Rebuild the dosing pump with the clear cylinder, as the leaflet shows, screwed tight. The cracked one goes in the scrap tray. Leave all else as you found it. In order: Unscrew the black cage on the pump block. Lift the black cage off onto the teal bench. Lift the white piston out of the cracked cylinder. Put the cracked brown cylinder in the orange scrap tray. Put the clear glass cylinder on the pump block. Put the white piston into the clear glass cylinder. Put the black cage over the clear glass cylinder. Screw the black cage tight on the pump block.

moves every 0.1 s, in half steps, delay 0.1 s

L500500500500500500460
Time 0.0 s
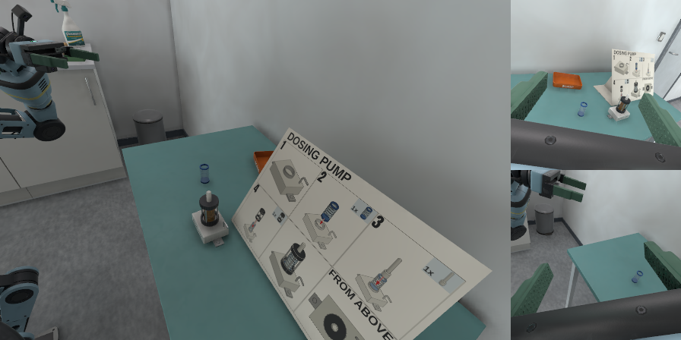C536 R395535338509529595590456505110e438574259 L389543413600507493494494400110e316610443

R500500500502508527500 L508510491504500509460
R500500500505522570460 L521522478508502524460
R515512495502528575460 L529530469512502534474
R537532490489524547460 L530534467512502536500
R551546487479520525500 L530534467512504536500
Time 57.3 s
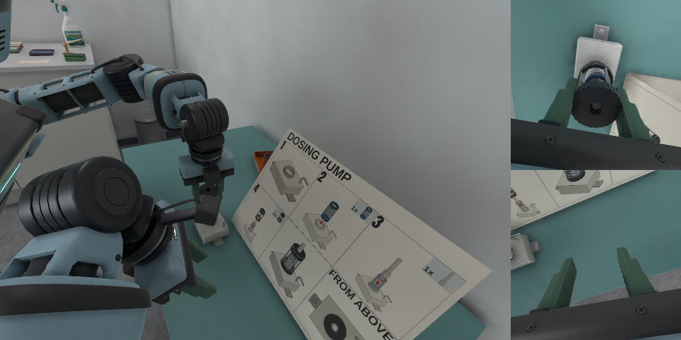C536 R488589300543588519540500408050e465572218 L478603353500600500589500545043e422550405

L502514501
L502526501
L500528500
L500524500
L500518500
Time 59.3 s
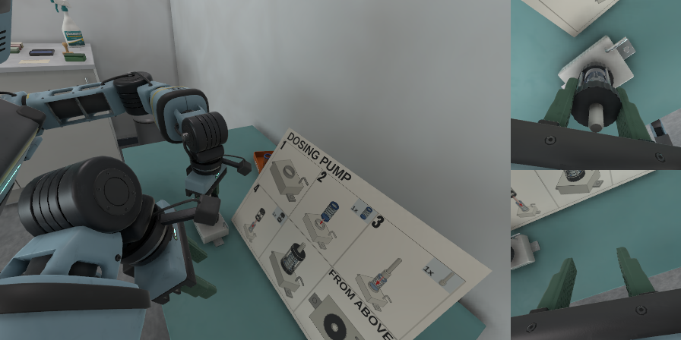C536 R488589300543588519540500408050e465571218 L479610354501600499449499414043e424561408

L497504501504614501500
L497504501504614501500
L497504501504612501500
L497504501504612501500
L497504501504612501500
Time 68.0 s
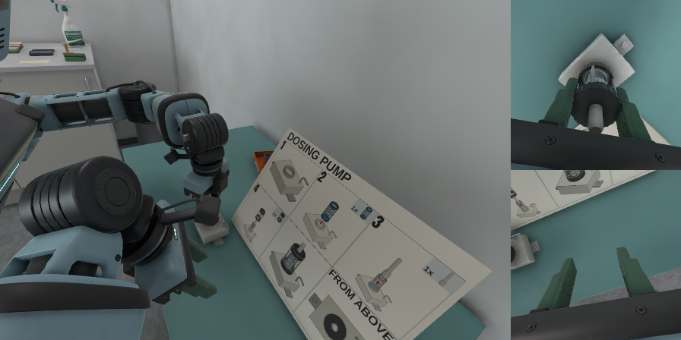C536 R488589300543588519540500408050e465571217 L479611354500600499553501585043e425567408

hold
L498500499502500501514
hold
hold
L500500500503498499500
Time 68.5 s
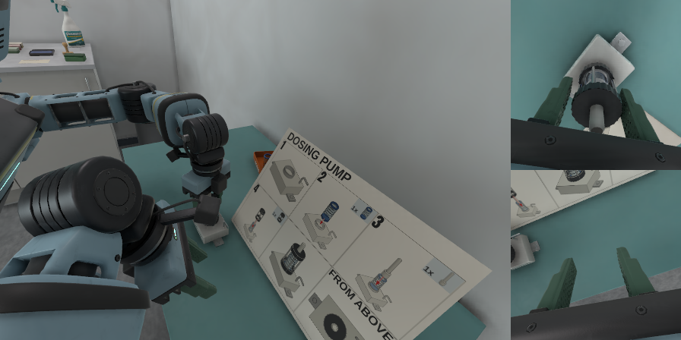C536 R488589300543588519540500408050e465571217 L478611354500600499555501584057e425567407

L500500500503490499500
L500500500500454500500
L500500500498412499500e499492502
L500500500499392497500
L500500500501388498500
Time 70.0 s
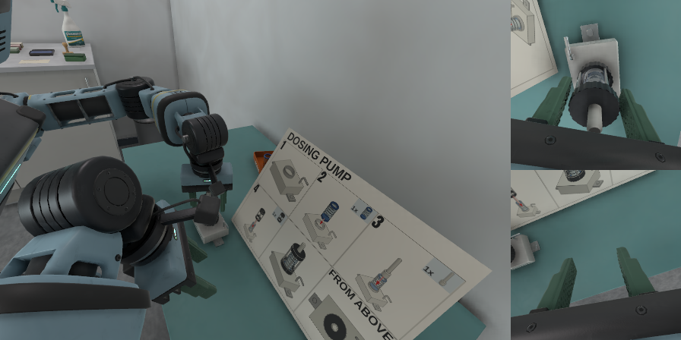C536 R488589300543588519540500408050e465571218 L479611354500600500407500462057e424562407

L500500500499388497500
L501500503499388497500
L500500500498386499500
L500500500498386499500
L500500500501388498500e499486497
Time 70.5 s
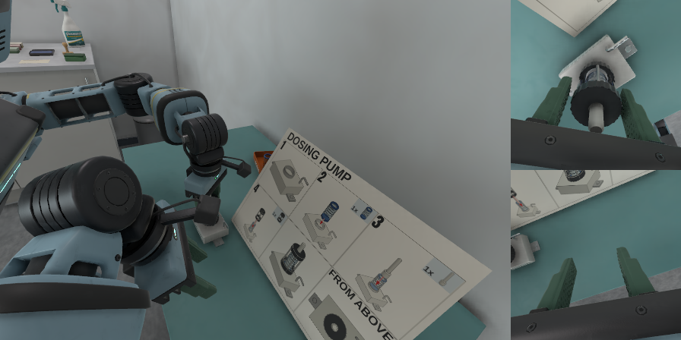C536 R488589300543588519540500408050e465571218 L479611354500600499487499401057e424561408

L500500500501388498500
L500500500500388500500
L500500500498388499500
L500500500499388497500
L500500500501386498500e497484497
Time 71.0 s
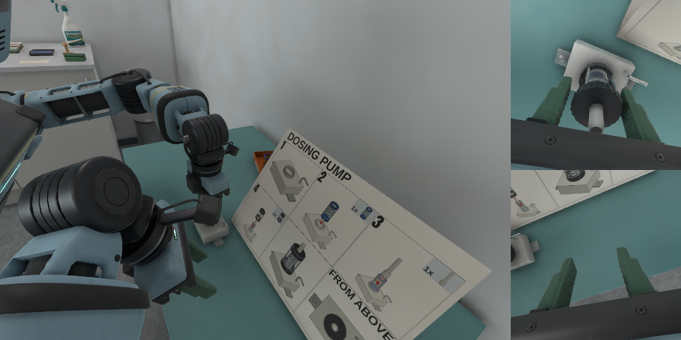C536 R488589300543588519540500408050e465571218 L479611354500600500579500438057e424558407

L500500500500386500500
L500498500498394499500
L500500500501434498500
L500500500500476500500
hold
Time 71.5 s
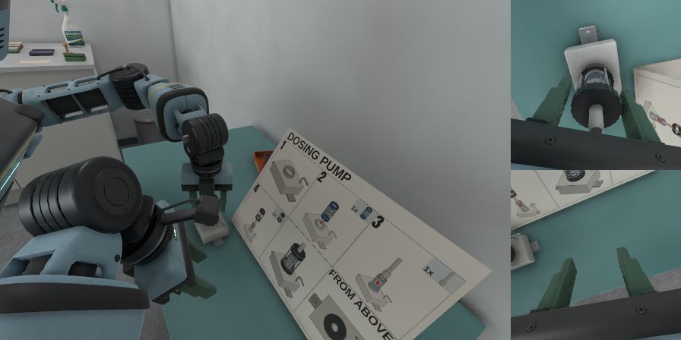C536 R488589300543588519540500408050e465571217 L479611354500600500599500515057e423555407

L499500502500500500460
L500500500500500500460
L500500500500500500460
L498500499500502500460
L498500499500508500490
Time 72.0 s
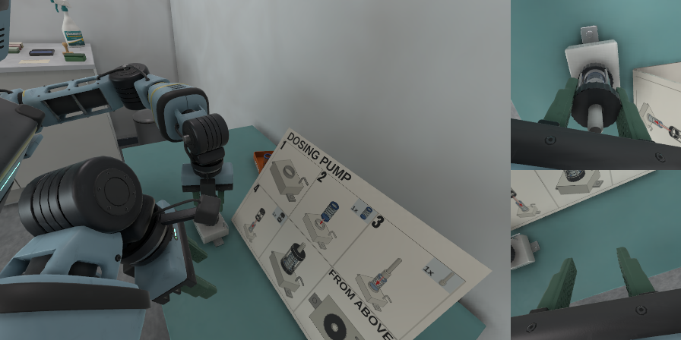C536 R488589300543588519540500408050e465571217 L479611354500600500599500516043e423556407

L498500499500546500490
L498500499500590500490
L498500499501610503500
L498500499501614503500
L498500499501614503500
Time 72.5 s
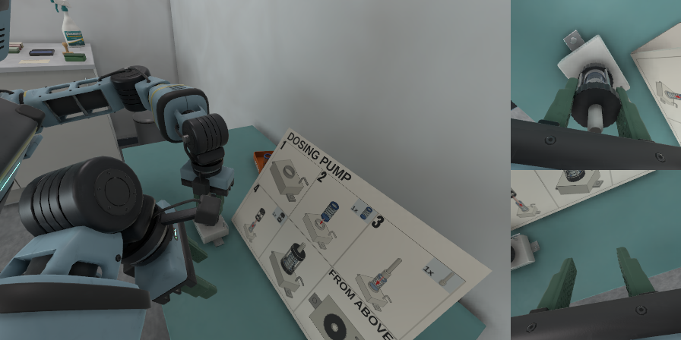C536 R488589300543588519540500408050e465571217 L479611354500600500593500463043e423557407

L496500499501614503500
L496500499503616503500
L496500499503614503500
L496500500503614503500
L496500500503614503500
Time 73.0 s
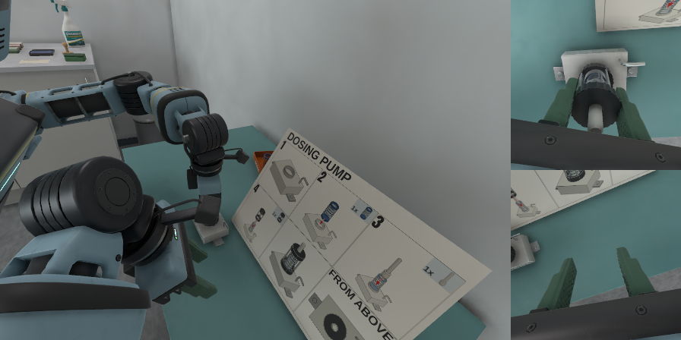C536 R488589300543588519540500408050e465571217 L479611354501600499515499401043e424560408

L496500500504614501500
L497500501504614501500
L497500501504614501500
L497500501504614501500
L497500501504614501500
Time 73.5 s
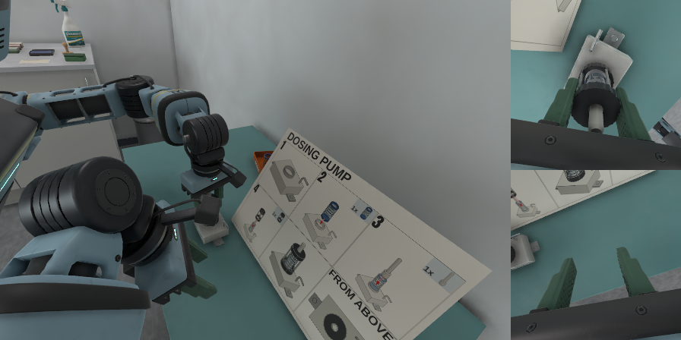C536 R488589300543588519540500408050e465571217 L479611354500600499416500446043e424563408

L497500501504614501500
L497500501502614501500
L497500501502614501500
L497500501502614501500
L497500501504614501500
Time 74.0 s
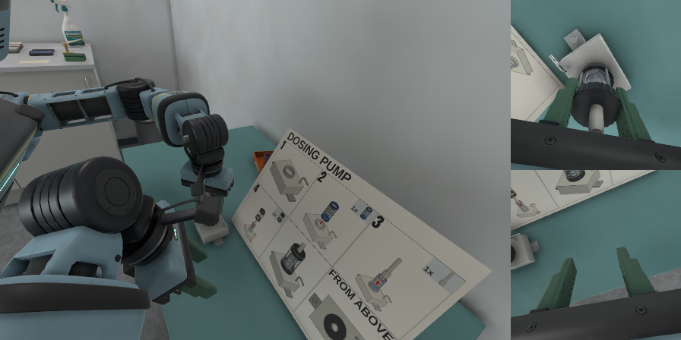C536 R488589300543588519540500408050e465571217 L479611354500600499411501546043e424565408

L497500501504614501500
L498500499504614501500
L498500499503614503500
L498500499503614503500
L498500499504614501500
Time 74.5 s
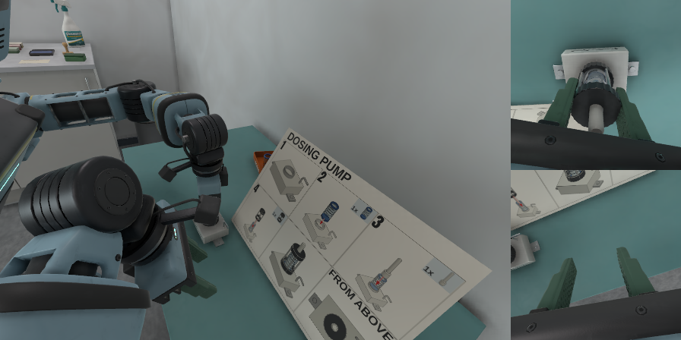C536 R488589300543588519540500408050e465571217 L479611354500600499496501600043e424566408

L498500499504606501500
L498500499504566501500
L498500499504524501500
hold
hold
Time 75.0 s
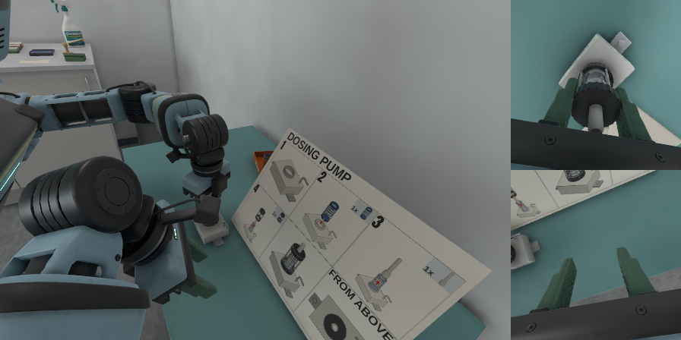C536 R488589300543588519540500408050e465571217 L479611354500600499554501584043e425567408

L498500499502500501514
hold
hold
hold
L500500500501492498500
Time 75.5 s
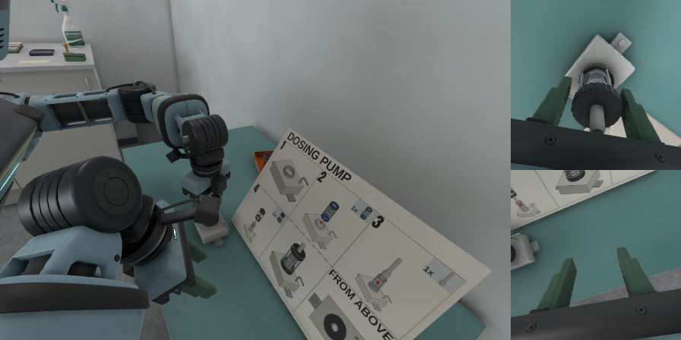C536 R488589300543588519540500408050e465571217 L478611354500600500555500584057e425567407

L500500500501456498500
L500500500500416500500e501490498
L500500500500398500500
L502498501501396498500
L500498500499394497500
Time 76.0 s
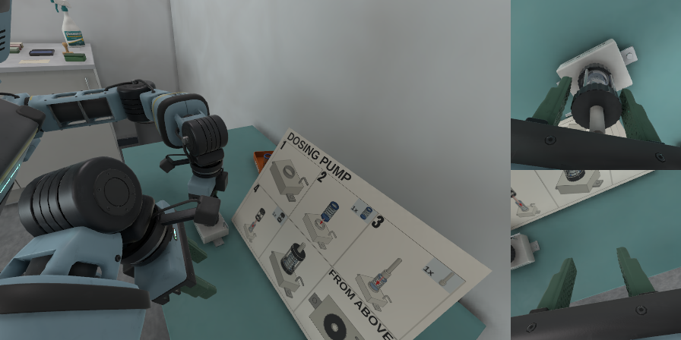C536 R488589300543588519540500408050e465571218 L478611354500600500497500600057e425565407

L500500500499394497500
L500502500498394499500
L500500500498394499500
L500500500500394500500
L499500502501394498500e497486501
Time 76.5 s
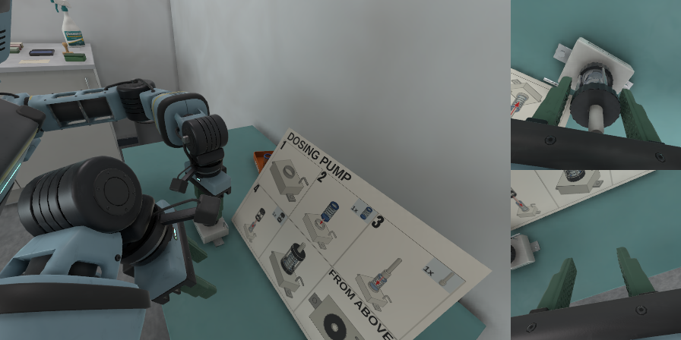C536 R488589300543588519540500408050e465571218 L479611354500600500415500553057e425565407

L500500500501394498500
L500498500499402497500
L500500500498438499500
hold
hold
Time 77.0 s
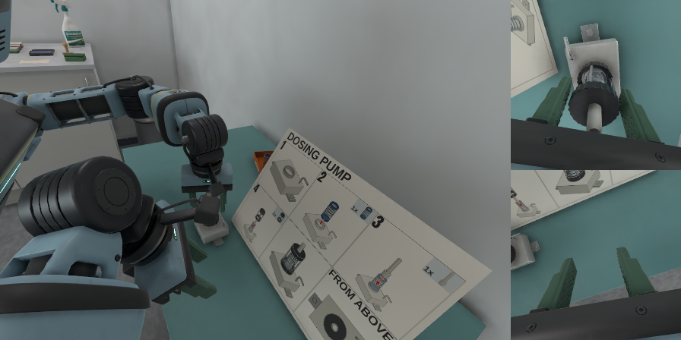C536 R488589300543588519540500408050e465571218 L478611354500600500402500479057e424563408

L500500500500500500460
L500500500500500500460
L500500500500500500460
L498500499500500500490
L498500499500508500490
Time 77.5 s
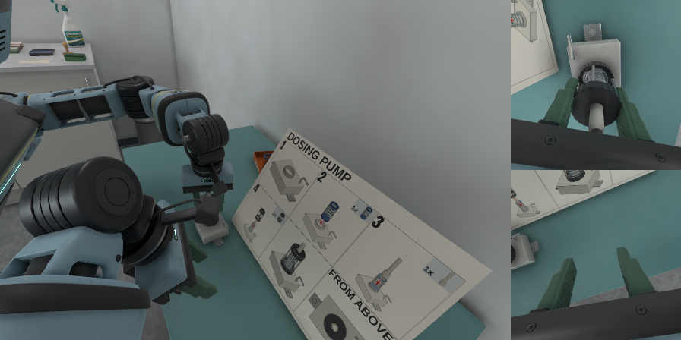C536 R488589300543588519540500408050e465571218 L479611354500600500402500479043e424563408

L498500499502544501490
L498500499502582501500
L498500499502602501500
L498500499501606503500
L496500499501606503500
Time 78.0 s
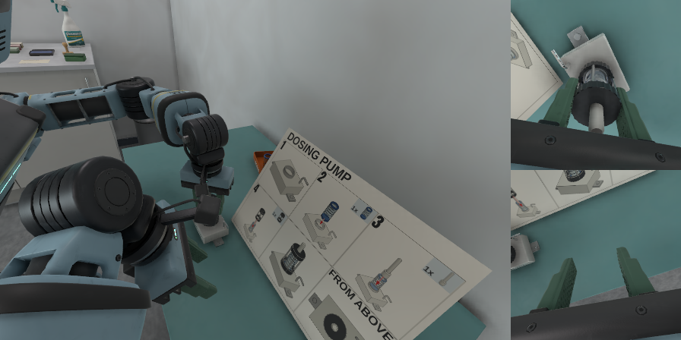C536 R488589300543588519540500408050e465571218 L479611354501600500407501537043e424564408

L496500499501606503500
L496500499501606503500
L496500499503606503500
L496500499503606503500
L496500499503606503500
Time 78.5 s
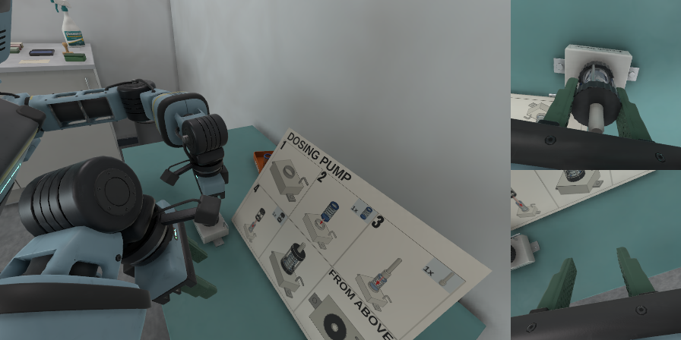C536 R488589300543588519540500408050e465571218 L479611354501600499478501597043e424566408

L496500499503606503500
L496500500503600503500
L496500500504564501500
L498500499502528501490
L501500498500508500490
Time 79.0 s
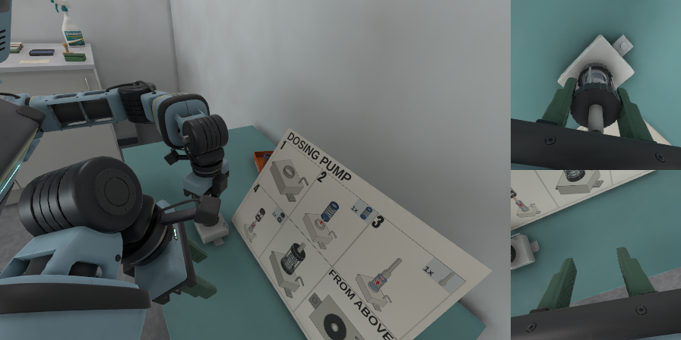C536 R488589300543588519540500408050e465571218 L479611354500600500548500588046e425567408

L499500497502504501490
L499500497500504500490
hold
hold
L501500498500504500519
hold
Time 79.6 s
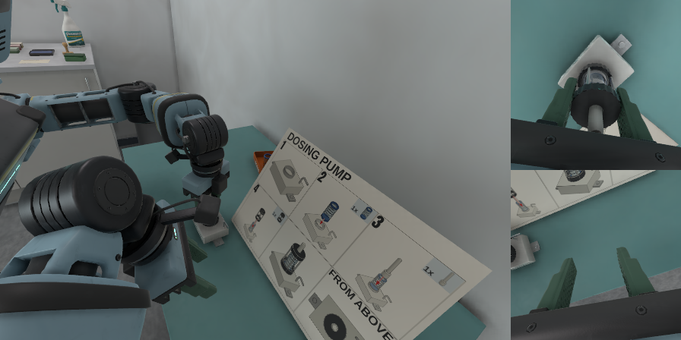C536 R488589300543588519540500408050e465571218 L479611354500600500550500587045e425567408

hold
hold
L500484500
L500454500
L502428501500496494500
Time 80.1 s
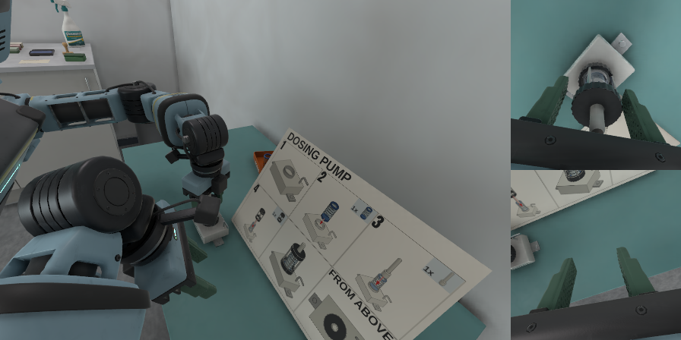C536 R488589300543588519540500408050e465571218 L479609354500600500552500586064e425564407

L504412501499488485500
L494416515500484478500
L480430535497482473500
L466452555496480471500e446476584
L457468567494480470500e437486591
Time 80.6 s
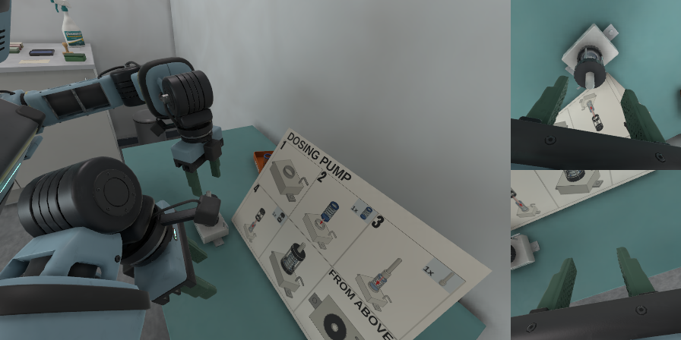C536 R488589300543588519540500408050e465571218 L476589359518598500540493591064e417554418

L455482566495482474500
L461488558495486479500
L474492539495490485500
L488496519
hold
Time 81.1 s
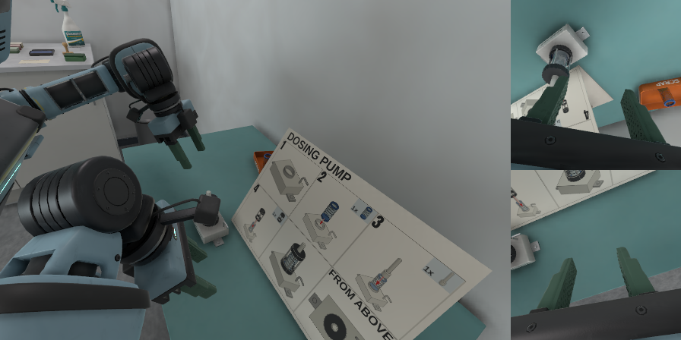C536 R488589300543588519540500408050e465571218 L467584373538593499525491596064e404555435

hold
hold
hold
hold
L500500500501500498500
hold
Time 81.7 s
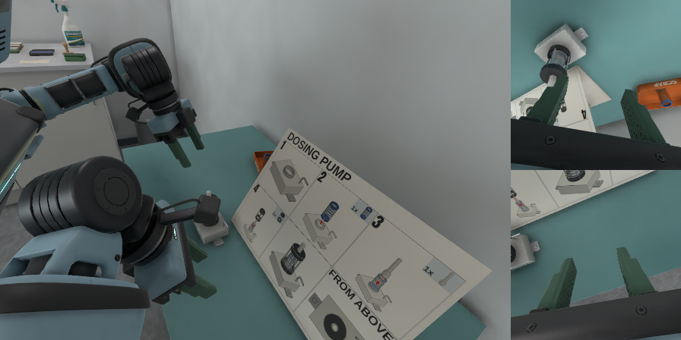C536 R488589300543588519540500408050e465571218 L467585373537593499525491596064e404555435

L500500500500500500500
hold
hold
hold
hold
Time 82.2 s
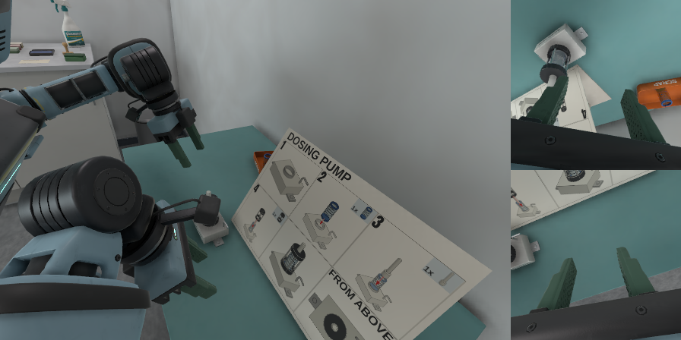C536 R488589300543588519540500408050e465571218 L467585373537593499525491596064e404555435

hold
hold
hold
hold
hold
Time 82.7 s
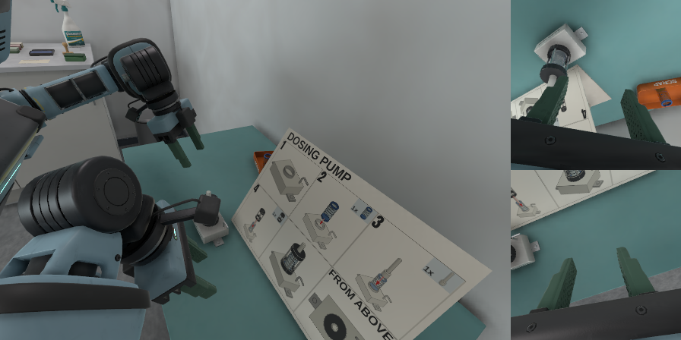C536 R488589300543588519540500408050e465571218 L467585373537593499525491596064e404555434

done
